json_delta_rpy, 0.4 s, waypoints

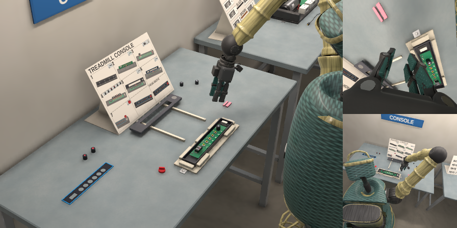R 530 -310 118, 17 11 -98, -51 86 1, 34. Base. Camera 136 1309 1171, 29 -77 -57, -94 -35 0

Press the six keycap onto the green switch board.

{"arm": {"position": {"x": 21.5, "y": -72.7, "z": 1.1}, "rotation": {"roll": -0.6, "pitch": 0.0, "yaw": -32.6}}}
